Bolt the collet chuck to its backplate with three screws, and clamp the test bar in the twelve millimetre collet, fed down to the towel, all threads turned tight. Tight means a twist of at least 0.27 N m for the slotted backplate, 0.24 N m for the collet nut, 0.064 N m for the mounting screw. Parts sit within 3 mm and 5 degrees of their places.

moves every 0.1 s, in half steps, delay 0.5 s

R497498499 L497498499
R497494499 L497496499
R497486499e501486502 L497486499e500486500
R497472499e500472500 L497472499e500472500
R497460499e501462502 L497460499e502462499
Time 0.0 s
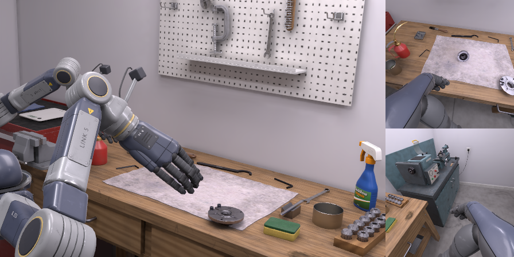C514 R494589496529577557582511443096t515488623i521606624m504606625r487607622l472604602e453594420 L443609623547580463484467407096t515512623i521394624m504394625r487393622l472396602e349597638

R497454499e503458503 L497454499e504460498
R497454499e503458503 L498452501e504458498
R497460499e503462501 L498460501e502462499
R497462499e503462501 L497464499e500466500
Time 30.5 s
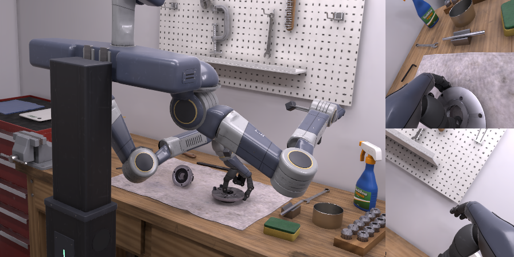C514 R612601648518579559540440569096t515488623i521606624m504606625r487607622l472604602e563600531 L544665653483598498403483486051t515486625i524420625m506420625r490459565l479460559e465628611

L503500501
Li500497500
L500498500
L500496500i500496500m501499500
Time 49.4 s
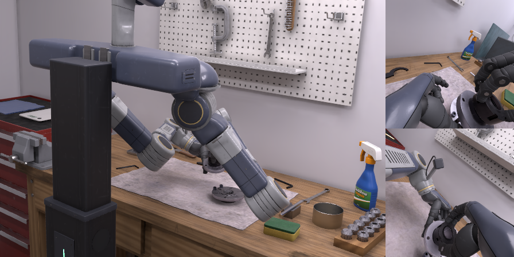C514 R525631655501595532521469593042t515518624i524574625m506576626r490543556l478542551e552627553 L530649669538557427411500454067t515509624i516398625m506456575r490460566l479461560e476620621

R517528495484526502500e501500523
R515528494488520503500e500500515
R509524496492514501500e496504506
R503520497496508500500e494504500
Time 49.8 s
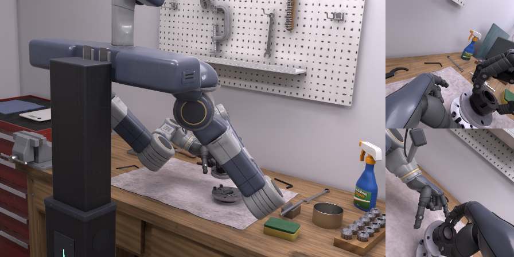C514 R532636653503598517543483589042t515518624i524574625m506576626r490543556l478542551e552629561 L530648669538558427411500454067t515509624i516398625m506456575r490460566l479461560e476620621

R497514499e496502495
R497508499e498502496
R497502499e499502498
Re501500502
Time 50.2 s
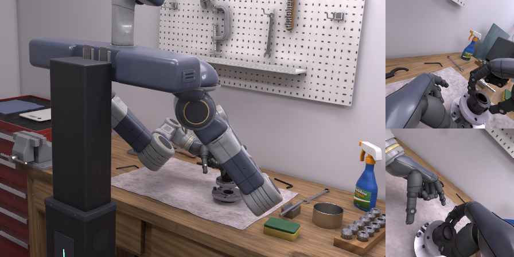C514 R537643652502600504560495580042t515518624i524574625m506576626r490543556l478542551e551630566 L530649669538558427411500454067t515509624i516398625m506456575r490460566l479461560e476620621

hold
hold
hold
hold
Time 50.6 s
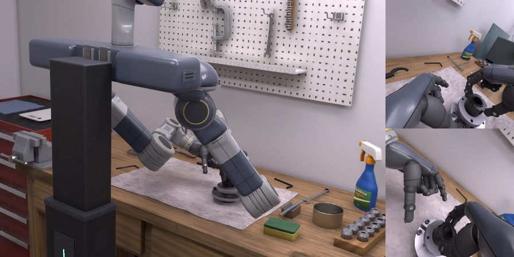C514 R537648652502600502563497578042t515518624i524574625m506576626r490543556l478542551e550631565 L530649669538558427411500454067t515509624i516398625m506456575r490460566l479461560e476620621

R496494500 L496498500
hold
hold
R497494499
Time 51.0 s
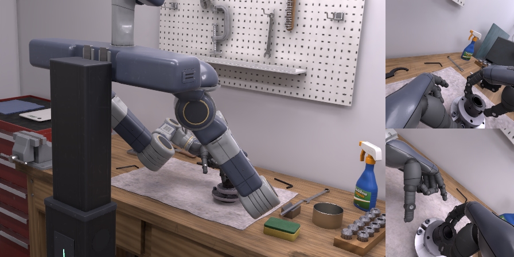C514 R537648652502600502563497578042t515518624i524574625m506576626r490543556l478542551e549631565 L530648669538558427411500454067t515509624i516398625m506456575r490460566l479461560e476620621

hold
hold
R497500497499500503500
R497504497498500505500
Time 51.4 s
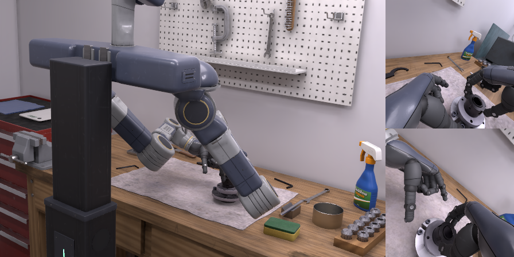C514 R537648652502600502563497578042t515518624i524574625m506576626r490543556l478542551e549631565 L529648669538558427411500454067t515509624i516398625m506456575r490460566l479461560e476620621

R497506499
R497506499
R498504501 L496498500
R500502500
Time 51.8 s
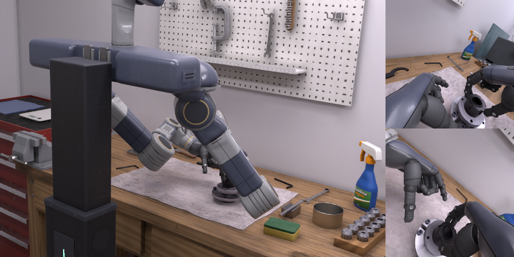C514 R537648652502600502563497578042t515518624i524574625m506576626r490543556l478542551e549631565 L529648670538558427411500454067t515509624i516398625m506456575r490460566l479461560e476620621

R500502500t503526493i497490498
R498502501
R496502502
R493498499t502528493i498489498m500485495
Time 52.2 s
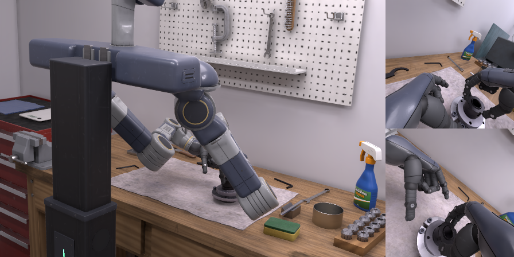C514 R537650652500600502563499578042t515518624i524574625m506576625r490543556l478542551e548631564 L529648669538558427411500454067t515509624i516398625m506456575r490460566l479461560e476620621

R494498496t502529492i498488498m500484495
R495498493
R498498494
R498498496
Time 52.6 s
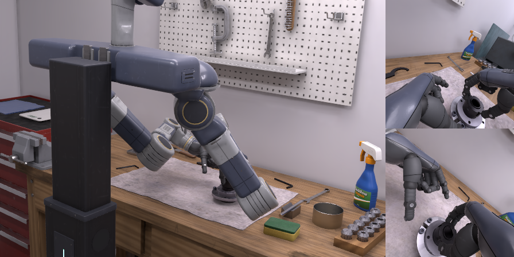C514 R537651652500600501563499578042t516518624i523574625m506576625r490543556l478542551e548632564 L529648670538558427411500454067t515509624i516398625m506456575r490460566l479461560e476620621

R499498498t501528492
R502498499
R500498500
R498498501
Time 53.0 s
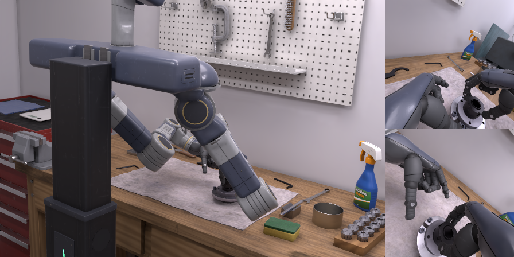C514 R537651652500600502563499578042t516519624i523575625m506576625r490543556l478542551e548632563 L529648670538557427411500454067t515509624i516398625m506456575r490460566l479461560e476620621

hold
R497498499
R497498497
Rt500527493i499489498m501485495
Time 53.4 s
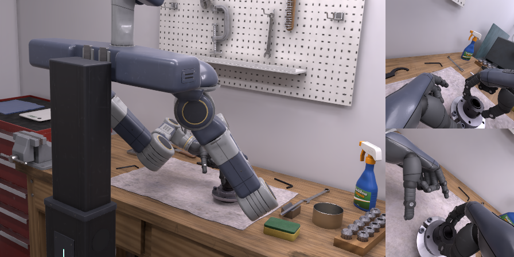C514 R537651652500600502563499578042t516518624i523575625m506576625r490543556l478542551e548632564 L529648670538558427411500454067t515509624i516398625m506456575r490460566l479461560e476620621

hold
hold
R497494499
hold
R497496499
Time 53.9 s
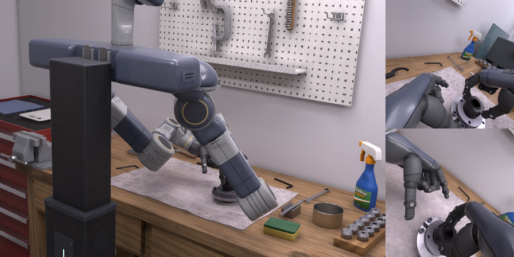C514 R537651652500600502563499578042t516518624i523575625m506576625r490543556l478542551e548632564 L529648670538558427411500454067t515509624i516398625m506456575r490460566l479461560e476620621

hold
R497500499t500517497i499493499m500491498
R497502499t500503500i500499500m500498500
R497502499498500501500t500499500i500501500m500501500
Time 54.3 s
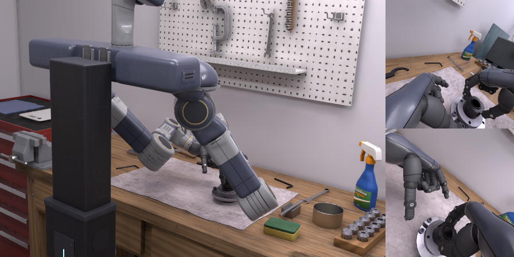C514 R537650652500600501563499578042t516518624i524575625m507576625r490543556l478542551e548632564 L529648670538558427411500454067t515509624i516398625m506456575r490460566l479461560e476620621

Rt500498500i500503500m500503500
Rt500497500i500504500m500503500
R497500499497500499500t500494500i500506500m500506500r500499501l500499501
Rm500504500r500498504l500500503
R500500500t499497500m500501500l500499503
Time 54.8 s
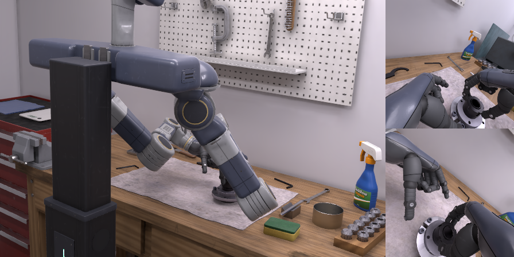C514 R537651652500600502563499578043t516517625i524575626m507577625r490543556l478542551e548632564 L529648669538558427411500454067t515509624i516398625m506456575r490460566l479461560e476620621

R500502500t499500500r500499507l501498506
R500502500
R500502500r500500504l500500503
Rr500500502l500500502
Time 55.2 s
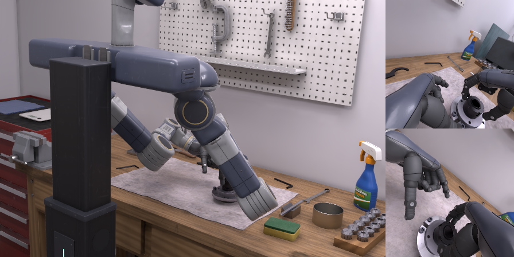C514 R537651652500600500563500578052t516513625i524580626m507581626r490542556l478541551e548632564 L529648670538558427411500454067t515509624i516398625m506456575r490460566l479461560e476620621

hold
Rr500500501
hold
hold
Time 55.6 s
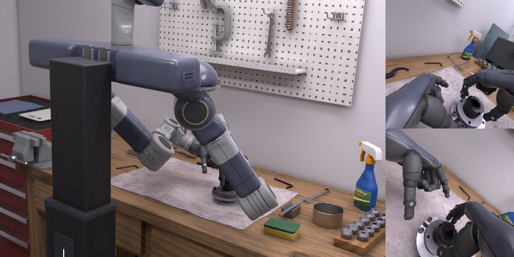C514 R538651652500600500563500578056t515511625i524582626m507582626r490540564l479539557e548632564 L529648670538558427411500454067t515509624i516398625m506456575r490460566l479461560e476620621

Rt500496501i498506501m499491496
Rt500488501i496514501m498477485
Rt500481499i494517499m499467467
Rt500482497i494516497m501471457
Ri495509497m501481468
hold
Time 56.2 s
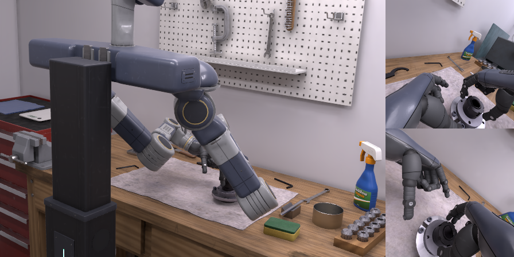C514 R538652652500600500563500578056t515511625i524583626m507582625r490540566l478539559e548632564 L529648670538558427411500454067t515509624i516398625m506456575r490460566l479461560e476620621

Rt500498500m500499494
Ri500501500m501500495
Rt500506502i500495502
R497498499500496500500t500517502i500482502 L499500498
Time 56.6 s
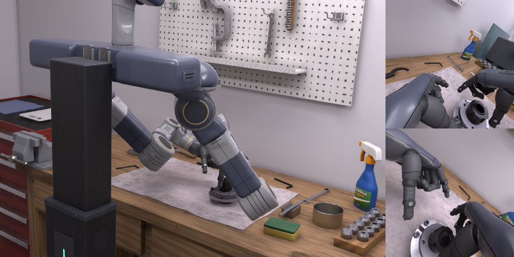C514 R538652652500600500563500578068t515491624i517604624m506545585r490540566l478539559e548632564 L529648670538558427411500454067t515509624i516398625m506456575r490460566l479461560e476620621

R497498499500492500500i500484501 L500502496500502500500
R497498499500486500500t500510500i500490500 L501504493500504500500
R499498498500478500500t500497500i500497500 L503506492499506498500
R500498500500472500500t500505501i500494501m500500499r500500499 L505508491499506498500
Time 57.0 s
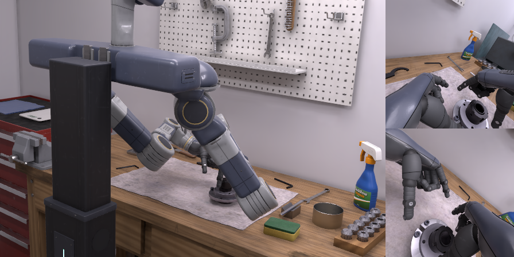C514 R538652652500600500563500578070t515489623i515605624m506544575r490540566l478539559e548632564 L529648670538558427411500454067t515509624i516398625m506456575r490460566l479461560e476620621

R498498501500468500500t500522499i501479498m500500497r500500497l501500498 L507508491500506500500
R497498499500468500500t502538495i503465493m500500497l501500497e520480479 L508508488500506500500
R499498498502472499500t502541493i504467491m500500497r500500497 L506508489500508500500
R498498501502480499500t499495500i499511501m500500502r500500502l500500502 L506510489500508500500
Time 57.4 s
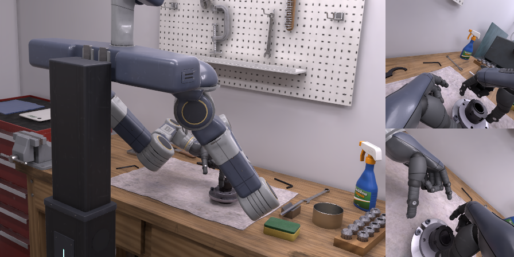C514 R538652652500600500556501583048t515502625i515588626m507543575r490540566l478539559e549631563 L530649669536557427410500456067t515509624i516398625m506456575r490460566l479461560e476620621

R496498502500488500500t499499499i498513501r500500502l500500502 L506510489500506500500
R497498499500494500500t499499499i498514500r500500502 L507512486500506500500
R497498499500498500500t499501499i499505500r500500502l500500501 L510514481500506500500
Ri500499500r500500501 L510520472500504500500
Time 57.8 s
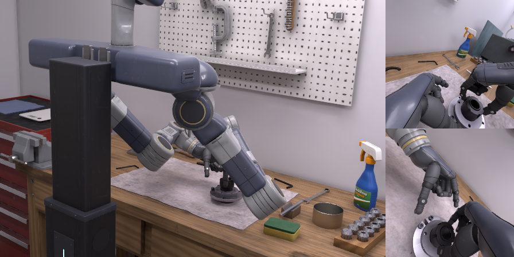C514 R538652652500600499535501594029t516513625i516571625m507544572r490540563l479539557e552628558 L532651666533557425408500461067t515509624i516398625m506456575r490460566l479461560e476621622

Rt499502499i500497500 L510524466
L510522466
Rt500502500 L507520469
L504516479
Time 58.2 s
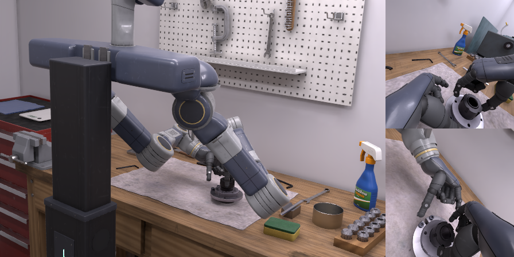C514 R538651652500600500528500596038t515511624i515584625m507544574r490540565l479539559e554626556 L534654663528557423406500466067t515509624i516398625m506456575r490460566l479461560e475621622

L501510487
Rt500502500 L500504494
R498500501t501502500
hold
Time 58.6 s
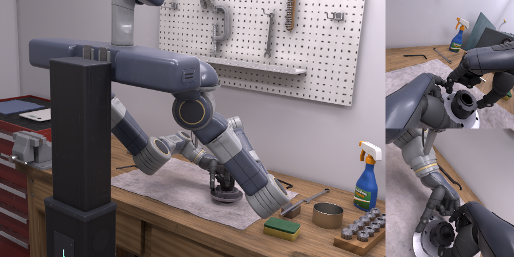C514 R538651652500600500527500596036t514511624i515582625m507544574r490540566l479539560e554626556 L537659656527557422406500467067t515509624i516398625m506456575r490460566l479461560e473622618

Lt500498500
Lt500499500i500503501
Rt501503501 Li500514501
Lt499500500i500514500
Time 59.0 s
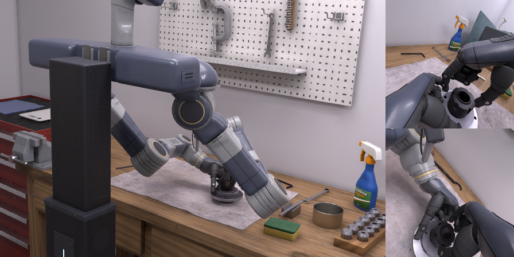C514 R538651652500600500527500596036t514511624i515582625m507544574r490540566l479539560e554626556 L538661654528557423406500467067t515510624i516398625m506456573r490460566l479461560e472623616

Rt501504501 Li500510499
Lt500492502i500500501m500500501
Rt500504500 Lt500474503i500516501m500500499r500499498l500499498
Rt500504499 Lt501458501i502531497m500500497r500500497l501500497
Lt501453498i502537493r500500497l501500497
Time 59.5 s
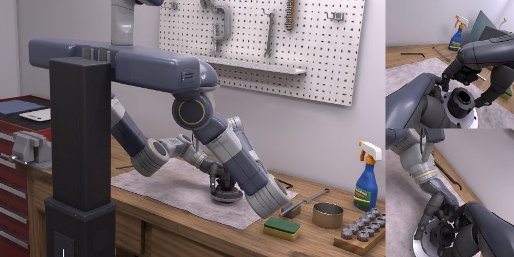C514 R538651652500600500527500596036t515511624i515582625m507544574r490540566l479539560e554626556 L538661654527557423406500467064t515509624i516404626m506456573r490460566l479461560e472623616

Lt501454497i503537492m500500497r500500497l501499497
Lt501454495i503537491m500500497r500500497l501500497
L501502497m500500497r500500497l500500498
Lm500500497r500500497l500500498
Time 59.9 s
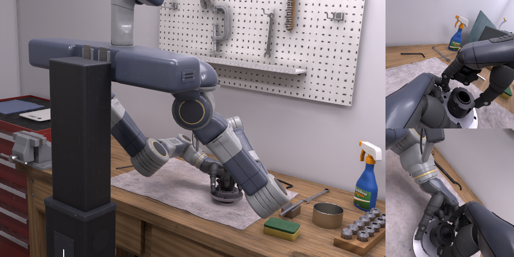C514 R538651652500600500527500596036t515512625i515582625m507544574r490540566l479539560e554626556 L537661654527557423406500467056t516506625i516414626m506456573r490460566l479461559e472623616

Rt501504500
Rt500502500i500497500 Lm500500497r500499497l500499498
R498498501500498500500t500501500i500495500
R497498499500496500500t500501500i500495500
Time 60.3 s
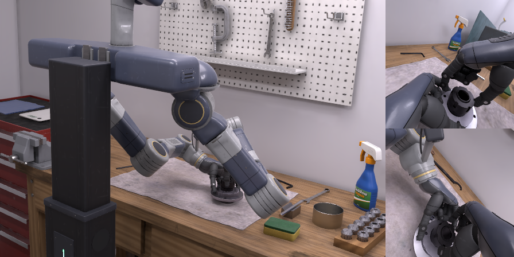C514 R538652652500600500527500596035t515512624i515582625m507544574r490540566l479539560e554626556 L537661654527557422406500467052t517503625i517416626m506456569r490460562l479460555e472623616

R497500499500494500500t500501500i500495500 Lm500499498r499499499l500499499
R497500499500492500500t500501500i500495500
R497498497500490500500i500495500
R497498497500490500500i500495500 Lr500499499l500499499
R495500498500490500500t501512499i502488498m500500499r500500499l500500499
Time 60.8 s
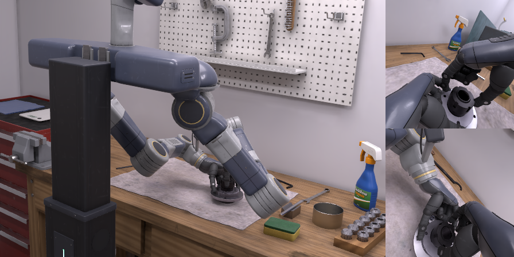C514 R538651652500600500526500596034t515511624i515578625m507544574r490540566l479539560e554626556 L537661654527557422406500467052t516504625i517416626m506456564r491459557l479460552e472623616

R497500497500490500500t502528495i504474492m500500497r500500497l500500498
R497498497500492500500t503541488i506462484l501500497
R497498499500494500500t503540488i506462484m500500497r500500497
R497498499500486500500m500500497r500500497l501501497
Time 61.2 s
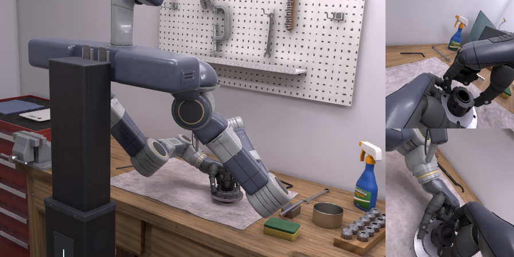C514 R537651652500600500521500598032t515511624i515574626m507544574r490540566l479539560e554625555 L537661654527557422406500467053t516504625i517416626m506455562r490458557l478459551e472623616

R499498498500474500500m500500497r500500497
R499498498500468500500t501538488m500500497r500500497l500500498e523474493
R497498499500468500500t498538488m500500497r500500497l500500498
R496498500500466500500
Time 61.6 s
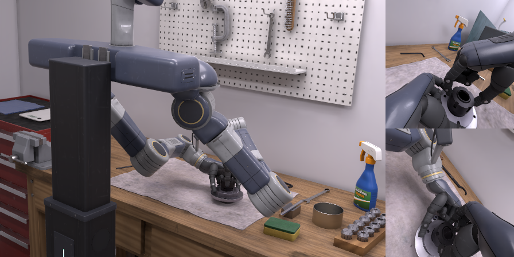C514 R537651651500600500514500599027t516515624i515572625m507544571r490540563l479539558e555624554 L537661654527557422406500467053t516504624i517416626m506455562r490458556l478458551e472623616

R493498499502464499500t493537488i507462484m500500497r500501498l500501498
R495498498503464501500
R495498498501466502500
R496498500500466500500t494537488m500501499r499501499l500501499
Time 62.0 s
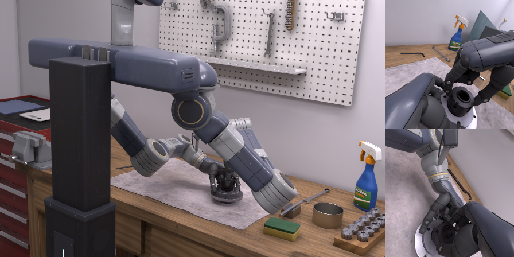C514 R537651651500600500498500600026t521516624i514572625m507544568r490540560l479540554e558621553 L537661654528557423406500466053t517504624i516417626m506455562r490458556l478458551e472623616

R498498501500466500500
R500498500500466500500e519478514
R502498499500466500500r500502499
R502498499500468500500
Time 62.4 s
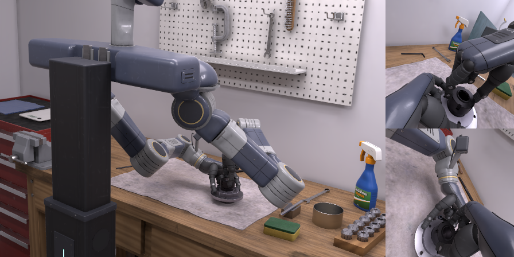C514 R537651651500600500474500597026t520516624i514572625m507544564r491541557l479541552e562616552 L537661654528557423406501466053t517504624i516417626m506455562r490458556l478458551e472623615

R500498500500468500500
R500498500499478498500t503538488
hold
hold
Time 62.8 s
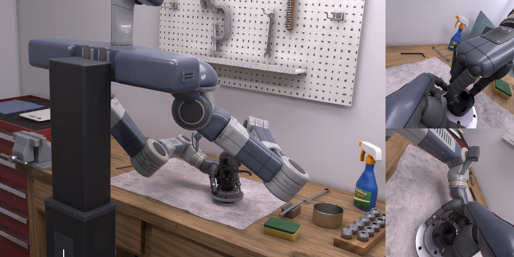C514 R536651651500600500447500585027t512516624i516572625m507545563r490542556l478542551e566611556 L537661654528557423406500466052t517503625i516416626m506455562r490458556l478458551e472623616

Rt504538488 L497498499500500500500
hold
hold
Rt505538489
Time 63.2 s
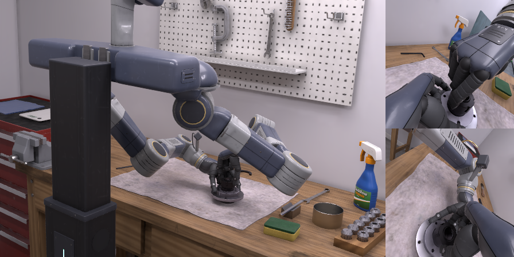C514 R536651651500600500432500574027t512516624i516572625m507545563r490543556l478542551e567610559 L537661654528557423406500466052t517503625i516416626m506455562r490458556l478458551e472623616

Rt505536490i505464485 Lt501457497i503536493r500499500
Rt502518497i502481495 Lt500479501i501518499
Rt499500500i500501500 Lt500501500i499500500r500501500
Rt499499500i500502500 Lt500502500i499499500r500501500
Rt499498500i500502500 Lt500503500i500498500
Rt499497500i500502500 Lt500503500i500497500
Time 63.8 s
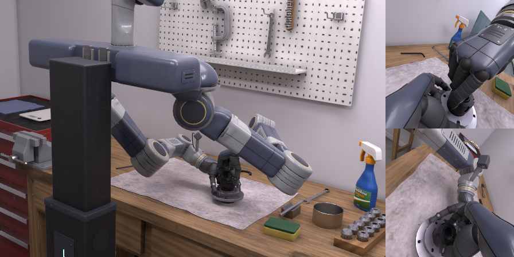C514 R536651651500600500432500573027t512516624i516572625m507545563r490543556l478542551e567610559 L537661654528557423406500466052t516503625i516415626m506455562r490458556l478458551e472623616

Rt501494500i500507500m500499503r500498502l500499501 Lt500506499i500487500m500501503r500501502l500501502
Rt502496500i500508500m500500506r500499504l500499503 Li500483498m500501506r500501504l500501503
Rt502499500i499505500m500500506r500497504l500499503 Li500488497m500500507r500501508l501502506
Rt501502500i499501500m499500506r500499505l501499505 L497500499t499499500i499496499m500500506r500501507l500501504
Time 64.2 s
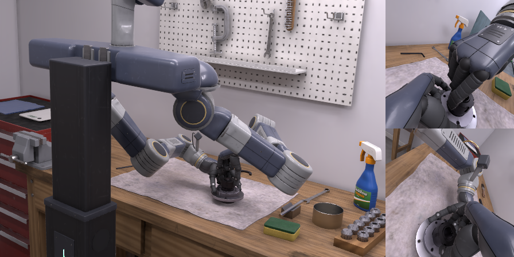C514 R537651651500600500432500574031t513514624i516575626m507545563r490543556l478542551e567610559 L537661654527557423406500467056t516506624i516413626m506455562r490458556l478458551e472623616

Rt501502500m499499505r500500504l500500503 Lm500500506r500500506
Rr500500504l500500503 Ll500500502
Rm500500502
Rr500500502 Lm500500502
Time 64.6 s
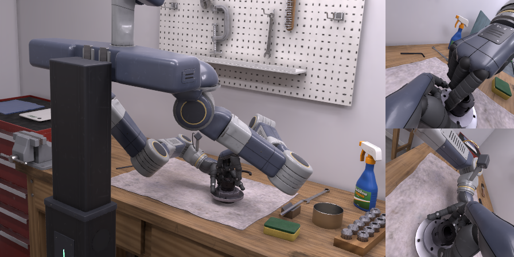C514 R537651651500600500432500574039t514509624i516583626m507544568r490542559l478541553e567610559 L537661654528557423406500466069t516511623i516398625m506456567r490459559l478459553e472623616

Rr500500502l501500501 Lm500500503l501500501
hold
hold
Rl500499501 L497496503l500501501
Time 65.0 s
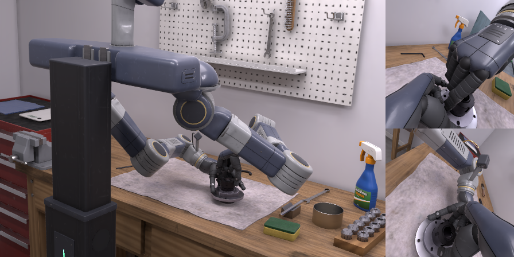C514 R537651651500600500432500574037t515511624i515583626m506543573r490541564l478540557e567610559 L537661654528557423406500466068t515510623i515396624m506457573r490460566l478460557e472623616

L494488511500502500500
L489474526m500499501
L483462539m500500499
L481460542
L482460542
L487468531
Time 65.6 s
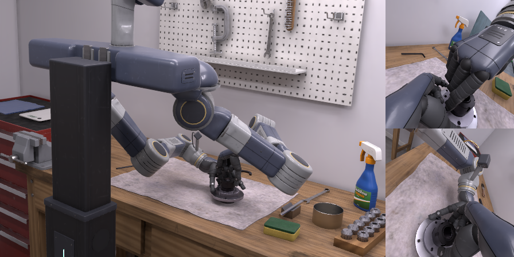C514 R537651651500600500432500574037t515511624i515583626m506544574r490540566l479539559e567610559 L537660655527557423406500467068t515510623i515396624m506457575r490459567l479461559e472623616

L490480519
L494490507
hold
hold
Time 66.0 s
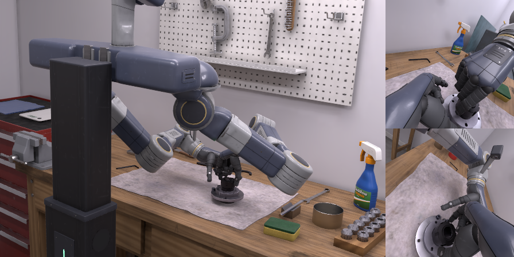C514 R537651651500600500432500574037t515511624i515583626m506544574r490540566l479539559e567610559 L534653663527557423406500467068t515510623i515396624m506457575r490459567l479461559e475622621

hold
Ri500501500m500500501
Rt500495501i502506501m500500510
Rt500487501i505514501m499511532
